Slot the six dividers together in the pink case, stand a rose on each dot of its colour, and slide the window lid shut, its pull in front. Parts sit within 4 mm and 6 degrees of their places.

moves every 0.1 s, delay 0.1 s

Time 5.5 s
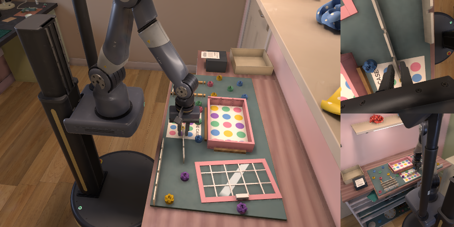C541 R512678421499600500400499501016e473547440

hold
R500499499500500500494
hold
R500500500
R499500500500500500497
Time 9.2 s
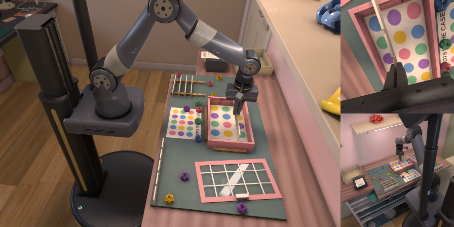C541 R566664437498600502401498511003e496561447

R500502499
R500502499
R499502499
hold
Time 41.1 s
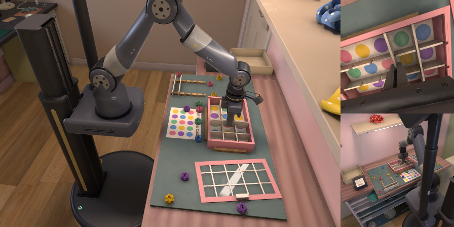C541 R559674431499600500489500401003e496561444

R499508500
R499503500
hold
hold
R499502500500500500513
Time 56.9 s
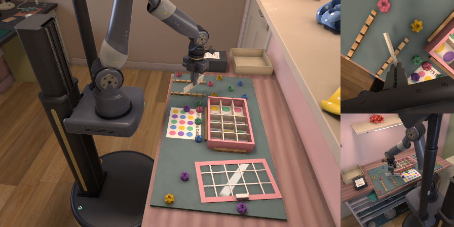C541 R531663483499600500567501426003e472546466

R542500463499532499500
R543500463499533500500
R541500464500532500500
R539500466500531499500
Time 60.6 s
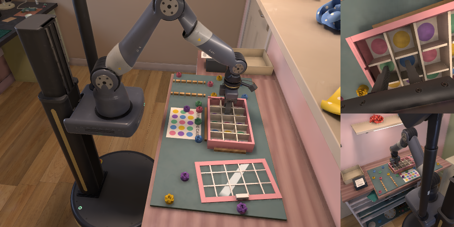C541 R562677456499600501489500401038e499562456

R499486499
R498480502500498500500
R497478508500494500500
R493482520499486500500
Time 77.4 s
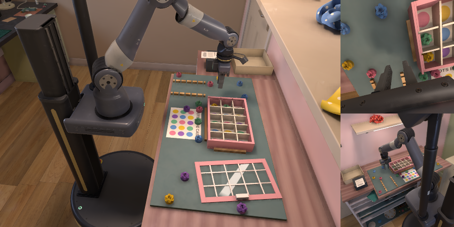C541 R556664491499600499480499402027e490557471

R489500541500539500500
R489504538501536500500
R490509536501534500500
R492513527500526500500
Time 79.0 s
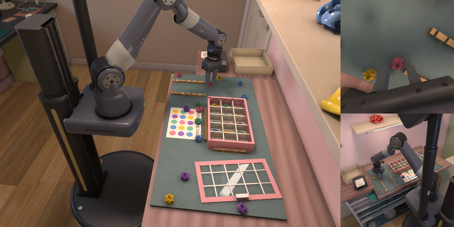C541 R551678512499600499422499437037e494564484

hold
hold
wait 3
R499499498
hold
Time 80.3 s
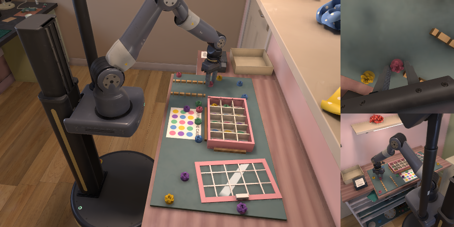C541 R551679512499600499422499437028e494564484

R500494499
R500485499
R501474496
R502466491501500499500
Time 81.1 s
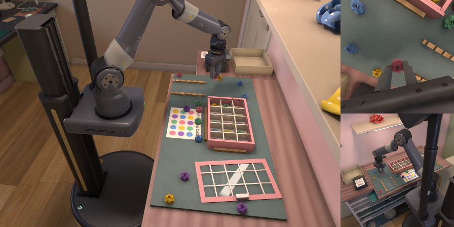C541 R556664501504600504422505437028e489556473

R522498450505500493500
R522499449505500493500
R522499449505500493500
R522499450505500493500
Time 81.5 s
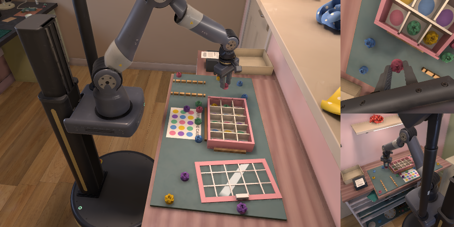C541 R565663479513598512423518438028e490556462

R521502456505500494500
R519507464504500495500
R515512479502500496500
R510515494
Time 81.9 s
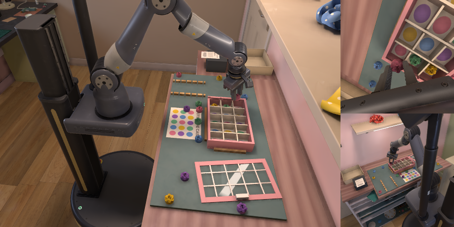C541 R574665462521596519425528440028e495559453

R505512502
R502506502
hold
hold
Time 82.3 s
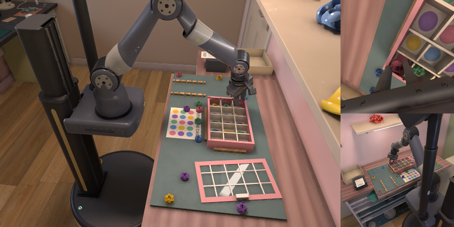C541 R577670462522596519426529440028e497561454

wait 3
R498499500
hold
R499499500
hold
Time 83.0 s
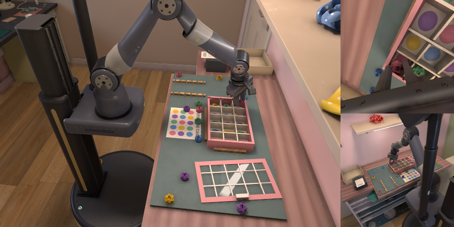C541 R576670462522596519426529440028e497561454

hold
R499500500
R499500501
R498501500
R498503499
R497504497
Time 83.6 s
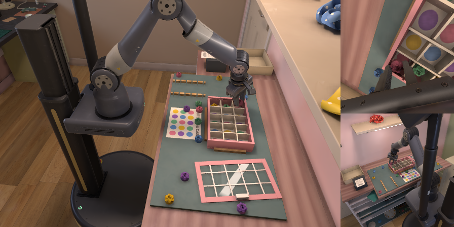C541 R576670462522596519426529440028e497561454

R496504497
R497503498498500503500
R498503499496500506500
R499506500492500510500
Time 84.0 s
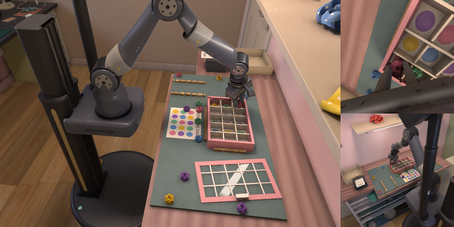C541 R575672462518597516425524439028e499562454

R499507500488500514500
R500508500489500513500
R500507500492501509500
R499504500496500505500
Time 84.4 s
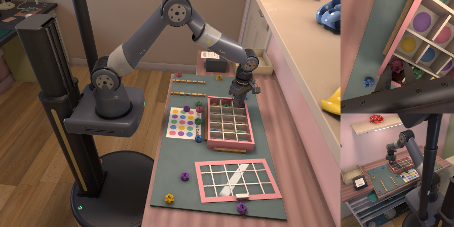C541 R575676462500600501422501438028e506569458

hold
hold
hold
R500500499500500499503
hold
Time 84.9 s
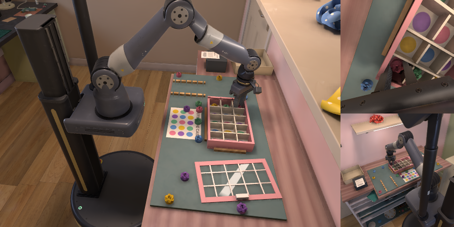C541 R575676462498600500422499437029e506570459

hold
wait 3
R500499500500500500497
hold
R499496500
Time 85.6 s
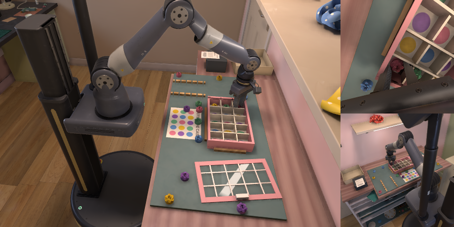C541 R576676462499600500422499437028e506570459

R498491499
R499484499
R499478499
R502477505
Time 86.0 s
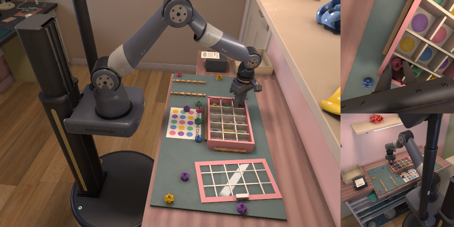C541 R576672462499600500422499437028e504567459

R507481515
R515487528
R521494539
R522501543
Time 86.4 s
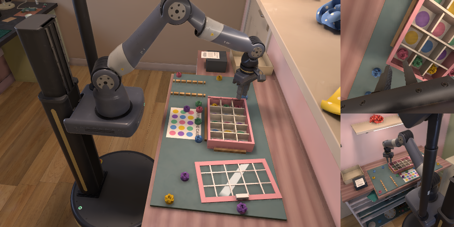C541 R580664470499600500422499437028e506570464

R521508540
R515513529
R507516514
R501512503
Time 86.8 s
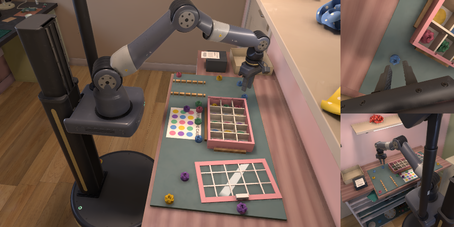C541 R589669485498600499422499437028e512580471

R499506499
hold
hold
hold
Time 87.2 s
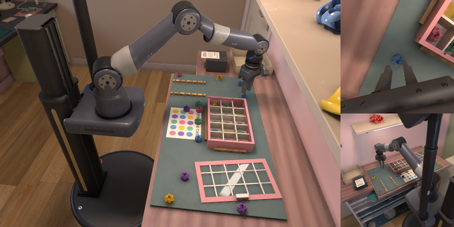C541 R589672485499600500422499437028e513580471

hold
hold
R500498498
hold
R499499499
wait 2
R499507499500500500510
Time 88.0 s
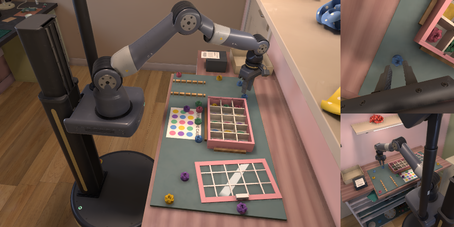C541 R589671485499600500422499437028e513580470

R499514498
R499517498
R499514499
R499508500
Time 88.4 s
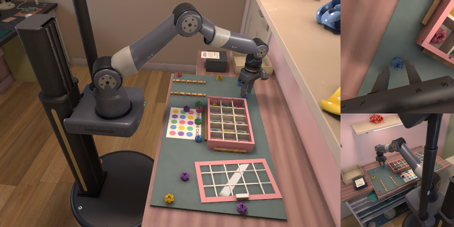C541 R589677485499600500422499437038e515583471

hold
hold
hold
R499499499500500500489
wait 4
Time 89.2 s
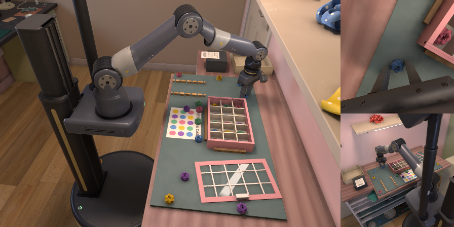C541 R589679485499600500422499437036e515583471

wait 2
R499500499500500500497
R499495499
R499487499
R499476499
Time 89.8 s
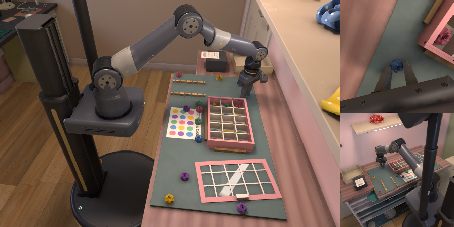C541 R589677485498600500422499437028e514582471

R499469500
R496469496
R491478489
R483487478499500502500
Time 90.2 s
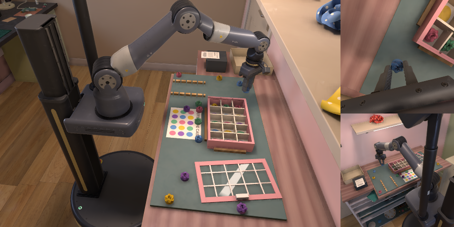C541 R588666484499600500422499437028e510576469

R475493468498500503500
R469496461498500503500
R466498457497500503500
R466499457497500503500
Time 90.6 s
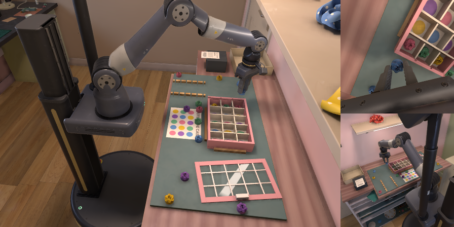C541 R577663470495600497422494437028e503567462

R466500458497500504500
R470503462498500503500
R475510469498500503500
R484514480
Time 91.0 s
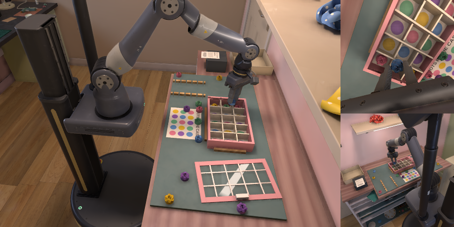C541 R563665453491599494423489437028e497561456

R493516491
R498513498
hold
hold
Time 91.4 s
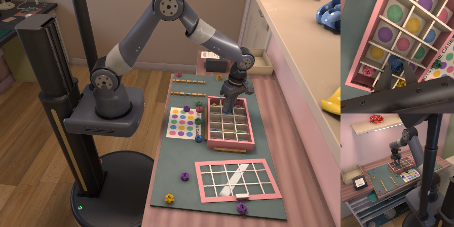C541 R561671449489599493423487438028e499562455

hold
R499499500
hold
R499500501
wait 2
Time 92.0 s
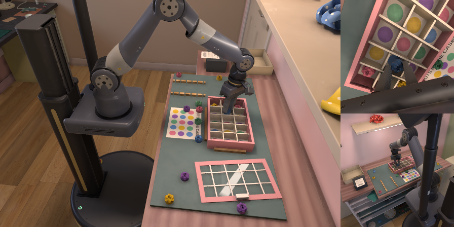C541 R561671450489599493423487438028e499562455

hold
R499501499
R499503499
R501503501
R503502503
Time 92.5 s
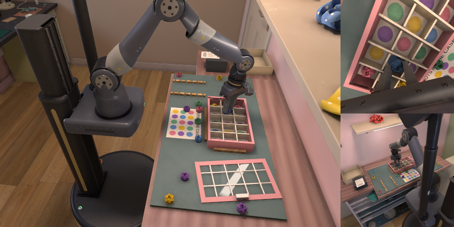C541 R561672450489599493423487438028e500563455

R502503503500501499500
R500503501501501498500
R499504499503500496500
R498506499505500494500
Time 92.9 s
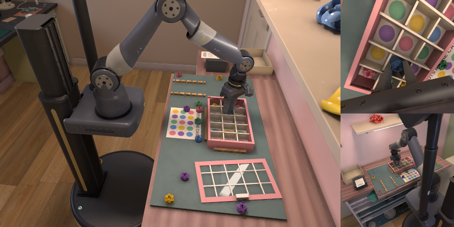C541 R561673451491599494422489438028e500563455

R498506499505500494500
R499505498503500495500
R499503499502500497500
hold
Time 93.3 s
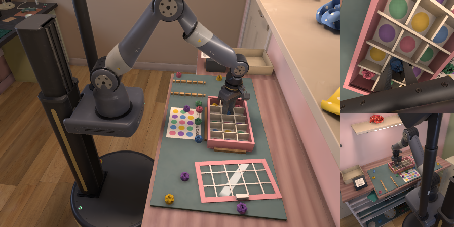C541 R561676450499600500422499438028e498562453

hold
hold
R499499499500500500503
hold
hold
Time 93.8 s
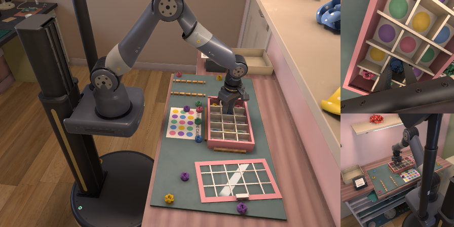C541 R561676450499600500422500438031e498562453

hold
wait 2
R499500500500500500496
hold
R499493500
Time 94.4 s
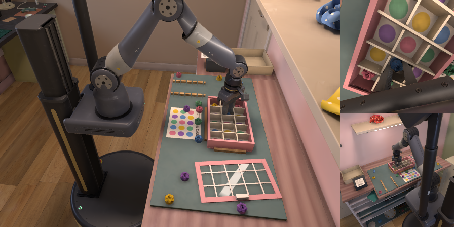C541 R561676450499600500422499438027e498562453

R499482500
R496476496500498500500
R489478489500495500500
R480486480500492500500
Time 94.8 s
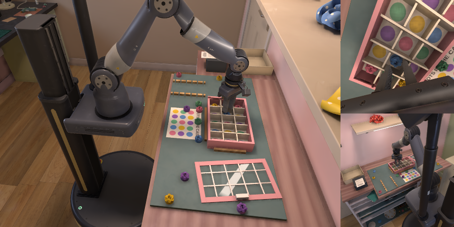C541 R559668448499600500424499435027e493558453

R472492472500488500500
R468497467500486500500
R466499465500485500500
R465499465500485501500
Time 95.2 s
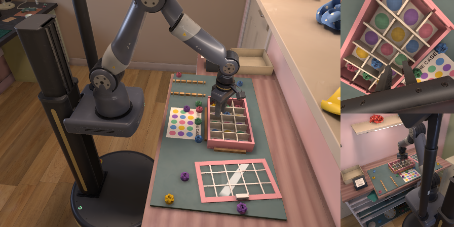C541 R546666435499600501438500421027e484552447

R465499465500485500500
R467500467500485500500
R470501470499486500500
R476503476499489501500
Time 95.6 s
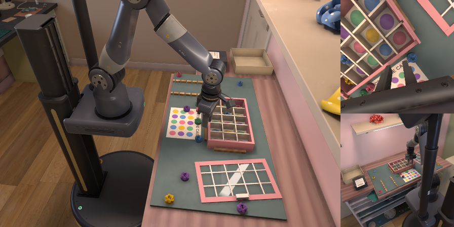C541 R532666421499600501457500410027e476549442

R484505484500493501500
R491504491500497500500
R496502496
hold
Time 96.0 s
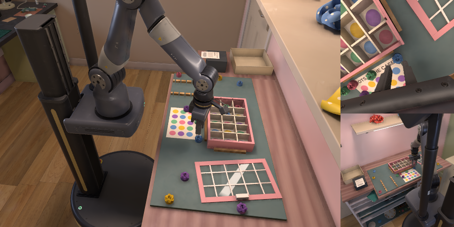C541 R527668417499600501463500407027e475548440

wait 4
R500500500
hold
R500500500
hold
hold
R500510500500499500511
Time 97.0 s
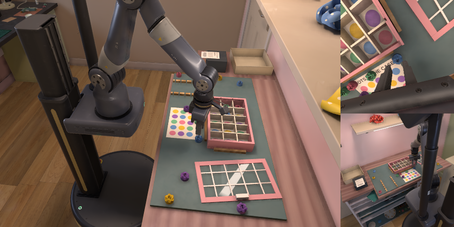C541 R528668417499600501463500407027e475548440

R500520500
R499525500
R499522500
R499513500
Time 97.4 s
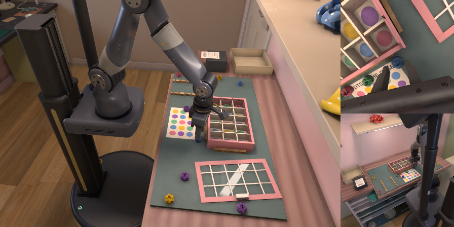C541 R528677417499600501464500407038e481552437

hold
hold
hold
R499500500500501500488
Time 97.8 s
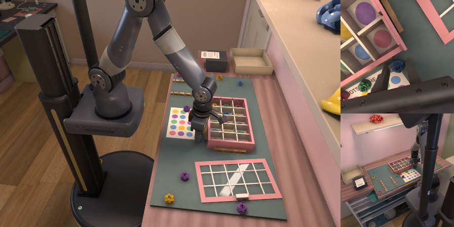C541 R528679417499600501464500407038e482553437

hold
R500499500500500500500
hold
R500495500
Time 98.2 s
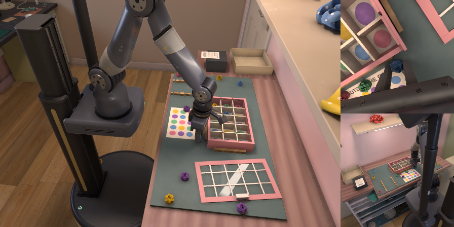C541 R528679417499600501463500407028e482553437

R499488499
R499478499
R499470500
R503470502500503501500
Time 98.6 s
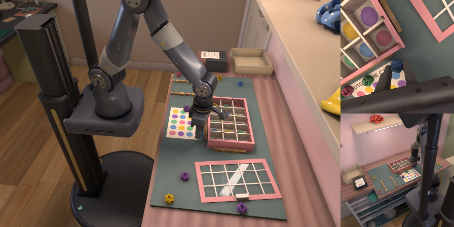C541 R528670417499600501463500407028e476549439

R510477505499508502500
R520487511498517505500
R531494517497527507500
R534502518496530508500
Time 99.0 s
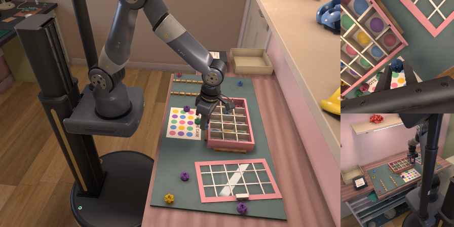C541 R536663421492600499442494419028e480550442

R529510516496526507500
R519515511497517504500
R508516504498508501500
R500513500
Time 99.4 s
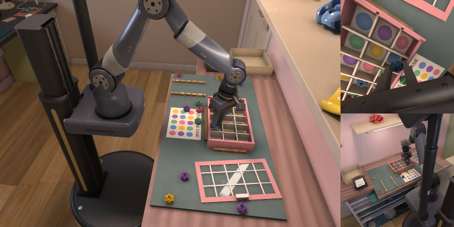C541 R545669426484599497423485438028e491557443

hold
hold
hold
hold
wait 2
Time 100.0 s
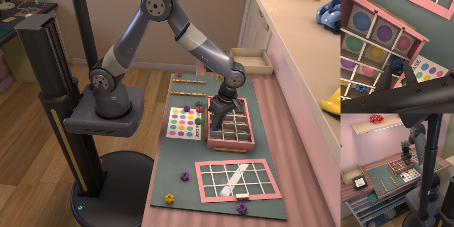C541 R545671426484599497423486438028e492558443

hold
R499502499
R499504500
R501504502
R503503503
R502502502501500499500
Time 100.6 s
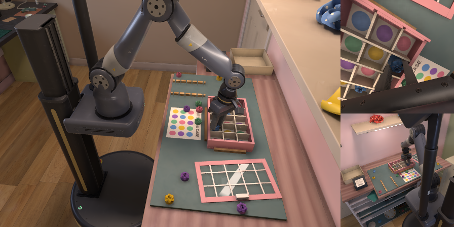C541 R545672426484599497423486438028e493559443

R500502501501500498500
R499504499501500494500
R499506499502500491500
R499506498502500491500
